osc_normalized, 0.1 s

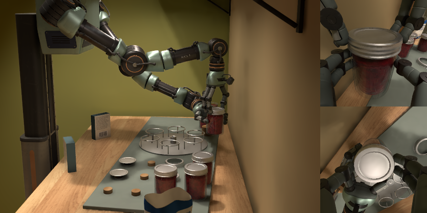R 632 -95 203, 0 0 -100, -70 -72 0, 63, tips 0 -40 145, 12 40 147, -12 41 147. L 630 -95 154, 38 -92 -12, -92 -39 1, 60, tips 0 38 145, 12 -38 147, -12 -39 147. Base. Camera 541 -1708 587, -8 97 -23, 100 8 -1

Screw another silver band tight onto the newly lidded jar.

[0.000, -0.002, 0.004, 0.000, 0.000, 0.000, 0.23, 0.000, 0.022, -0.013, 0.000, -0.020, -0.006, 0.000, -0.018, -0.009, 0.003, -0.003, 0.006, 0.000, 0.000, 0.000, 0.28, 0.000, 0.080, 0.027, 0.000, -0.072, 0.025, 0.000, -0.074, 0.022, 0.000, 0.000, 0.000]
